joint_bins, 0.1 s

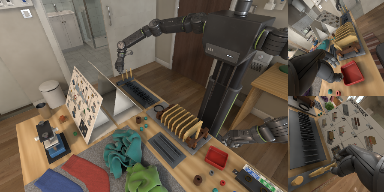R joints 56 72 -89 45 148 -55 -92, 424 -585 103, 0 -1 -100, 79 61 -1, 11, tips 13 27 105, 20 51 105, 5 50 105, -9 34 55, -18 33 50. L joints 85 78 -115 106 115 -34 -55, 404 307 143, 0 -1 -100, -47 88 -1, 25, tips 13 -21 105, 20 -57 106, 6 -58 105, -9 -34 55, -18 -32 50. Torso joints 816. Base. Camera 917 368 734, -46 -61 -65, -79 61 -2

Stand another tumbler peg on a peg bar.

128 128 128 128 128 128 128 0 128 128 128 128 127 128 128 127 128 128 128 128 128 128 128 128 128 128 128 128 128 128 78 128 128 128 128 128 128 128 128 128 128 128 128 128 128 128 128 128 128 128
